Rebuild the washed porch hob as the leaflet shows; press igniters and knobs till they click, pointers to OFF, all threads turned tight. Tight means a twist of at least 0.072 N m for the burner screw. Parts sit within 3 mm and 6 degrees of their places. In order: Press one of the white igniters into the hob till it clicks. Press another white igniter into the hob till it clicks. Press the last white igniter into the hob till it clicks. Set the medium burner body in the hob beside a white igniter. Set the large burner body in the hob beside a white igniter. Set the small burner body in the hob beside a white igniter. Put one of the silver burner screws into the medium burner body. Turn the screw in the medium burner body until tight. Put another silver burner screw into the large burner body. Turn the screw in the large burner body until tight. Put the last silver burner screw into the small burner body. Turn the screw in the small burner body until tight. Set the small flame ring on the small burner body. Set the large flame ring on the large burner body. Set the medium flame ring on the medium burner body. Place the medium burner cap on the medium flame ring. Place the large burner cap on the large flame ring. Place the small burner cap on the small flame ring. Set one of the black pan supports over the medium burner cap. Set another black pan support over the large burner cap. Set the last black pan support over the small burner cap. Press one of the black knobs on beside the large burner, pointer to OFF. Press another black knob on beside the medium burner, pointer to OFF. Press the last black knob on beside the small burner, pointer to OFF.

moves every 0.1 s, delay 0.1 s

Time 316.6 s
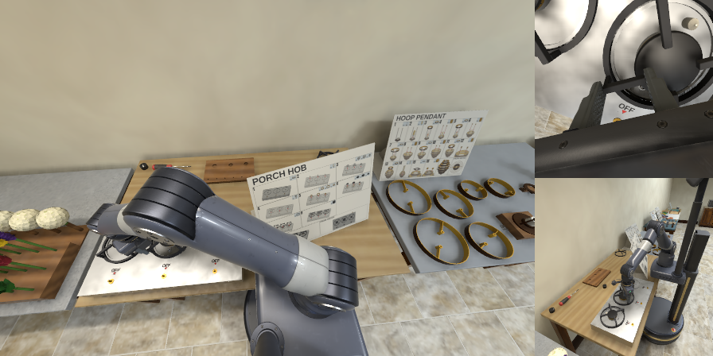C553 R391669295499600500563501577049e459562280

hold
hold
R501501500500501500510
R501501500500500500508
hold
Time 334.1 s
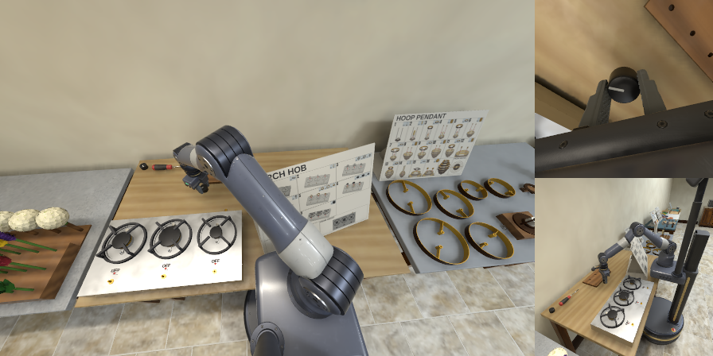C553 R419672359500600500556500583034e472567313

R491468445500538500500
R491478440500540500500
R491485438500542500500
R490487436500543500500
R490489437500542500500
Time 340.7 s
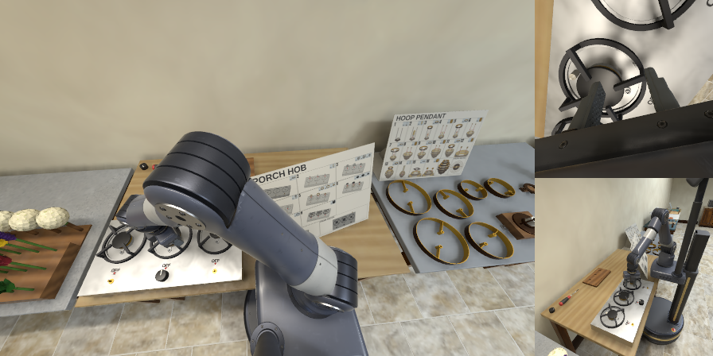C553 R416660307497600507569507428051e477545283

R524502558504492501500
R524502559504492500500
R523503559505492500500
R523504558505492500500
R524505559505492500500
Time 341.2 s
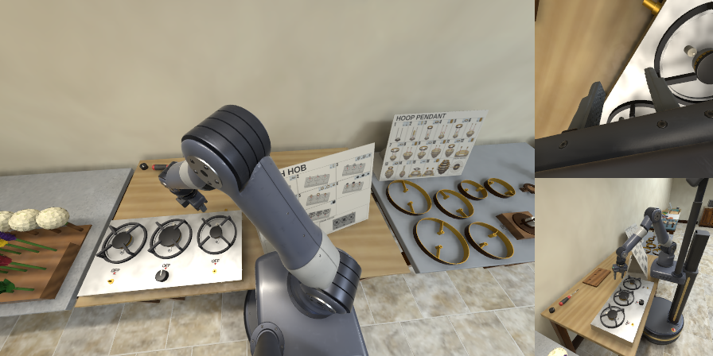C553 R428662339495599514579512440051e482546297

R523505558505492500500
R523505557505492500500
R523506558505492500500
R523506557504493500500
R523506558504493500500
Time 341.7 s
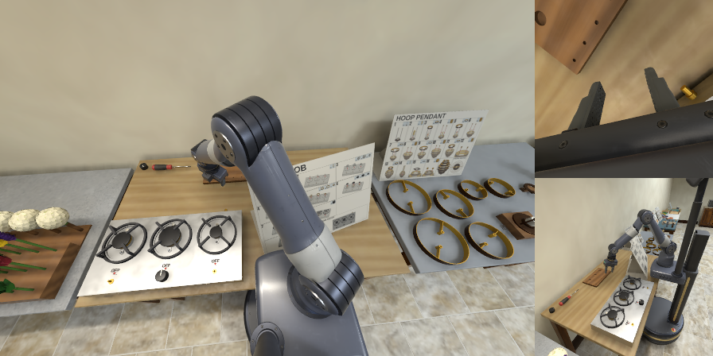C553 R440665371492598521587517454051e487552312

R523506558505493500500
R523506558505493499500
R523505557504493499500
R523504555504494499500
R522502552504495500500
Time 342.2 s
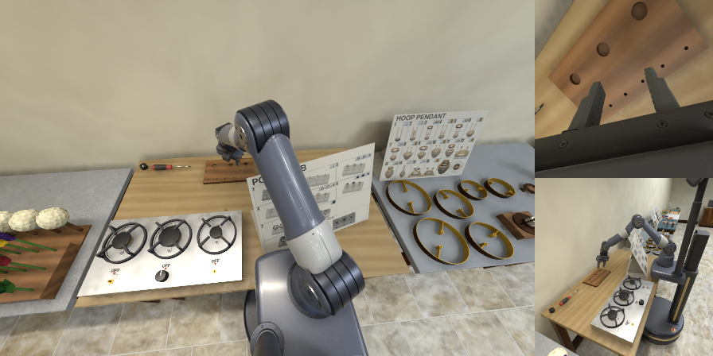C553 R452668402491596527593518467051e493563328

R519501545503496500500
R514500531502497500500
R508499517
R503499506
R501499501501500500500
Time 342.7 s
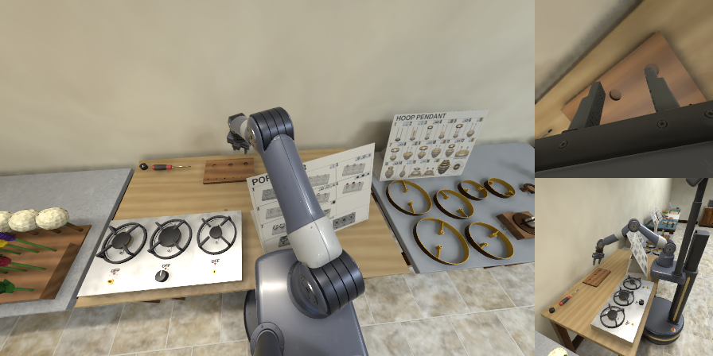C553 R458669418490595529594519472051e496571335

hold
hold
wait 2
R501498498
hold
R501499498
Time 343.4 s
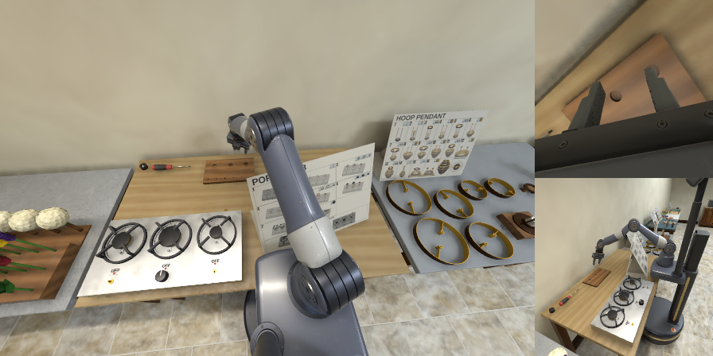C553 R458669417490595529594519472051e496571335

hold
hold
B499500500
B490500500
B475500500
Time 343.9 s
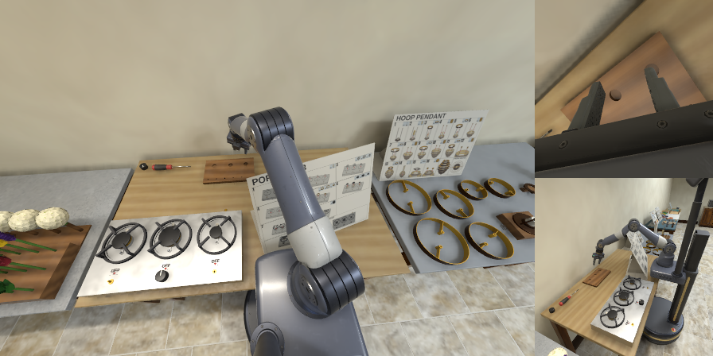C554 R458669417490595529594519472051e496571333

B461500500
B452500500
B450500501
B457500501
B470500500
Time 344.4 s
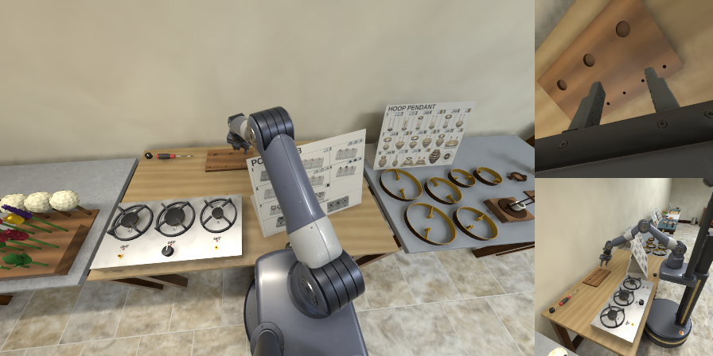C553 R458668418490595530594519472051e496570335

B487501500
B498504500
B501511500
B500520500
B500528501
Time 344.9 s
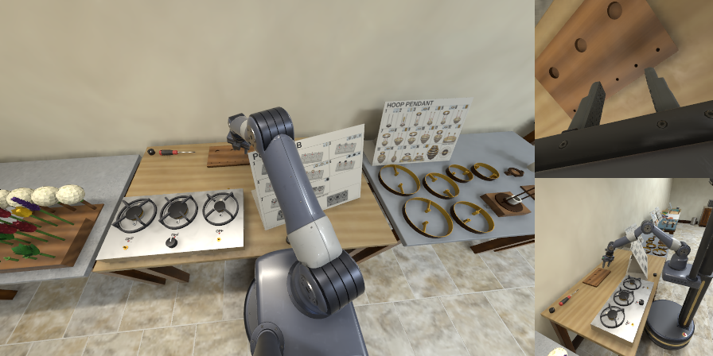C553 R458669417489595529594519472051e496571334

B500536501
B499543501
B499550501
B500555501
B500560501
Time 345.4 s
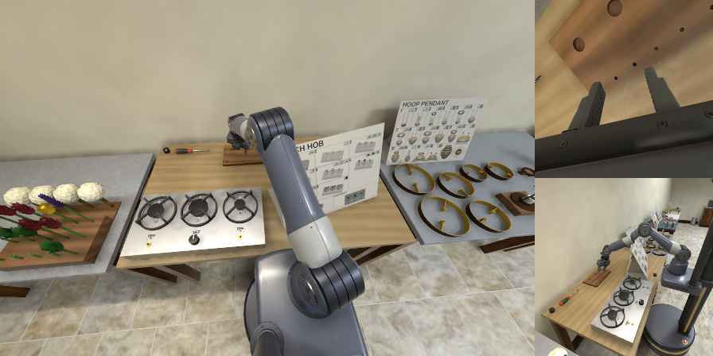C553 R458669417489595529594519472051e496571335

B500565501
B499568501
B499570501
B500569501
B500570501
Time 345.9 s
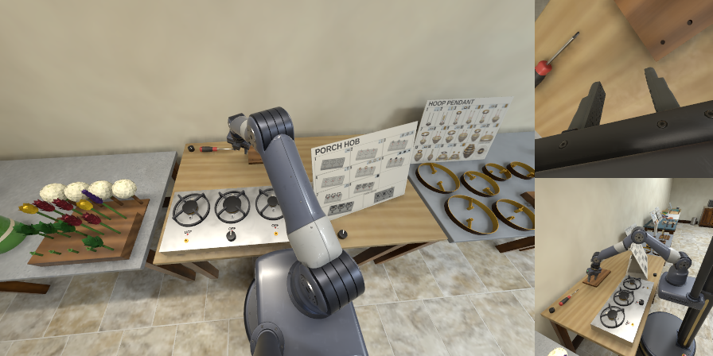C553 R458669417490595529594519472051e496571335

B500568501
B499565501
B499561502
B500557501
B500553501
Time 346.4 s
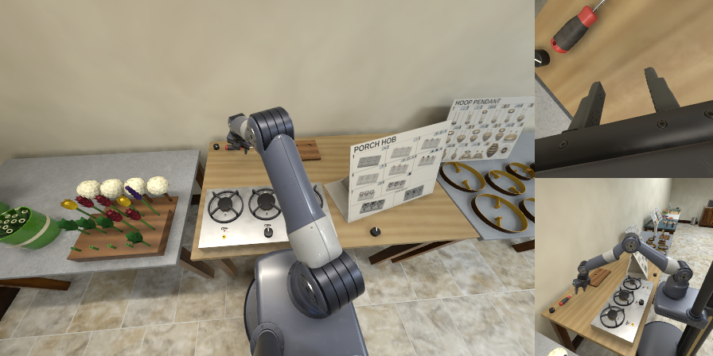C553 R458669417490595529594519472051e497570335

B500547501
B500540501
B500532500
B499524500
B499515501
